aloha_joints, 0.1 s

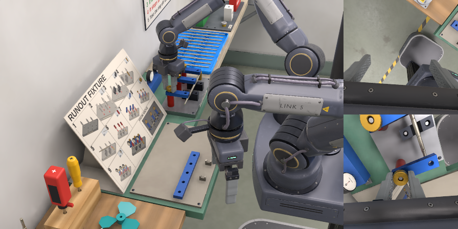R joints 12 43 21 89 -41 59 138, 523 -209 899, 0 0 -100, -94 35 0, 26. L joints -23 -31 -33 110 -36 93 16, 210 414 1110, 0 0 -100, 42 -91 0, 110. Torso joints 516. Base. Camera 102 1078 1775, 25 -76 -59, -96 -28 -4
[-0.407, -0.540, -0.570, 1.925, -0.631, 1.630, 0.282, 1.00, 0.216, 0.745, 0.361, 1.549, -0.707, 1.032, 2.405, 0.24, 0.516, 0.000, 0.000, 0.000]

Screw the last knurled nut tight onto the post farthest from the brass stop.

[-0.407, -0.540, -0.570, 1.925, -0.632, 1.630, 0.282, 1.00, 0.191, 0.739, 0.325, 1.550, -0.680, 1.022, 2.537, 0.00, 0.516, 0.000, 0.000, 0.000]
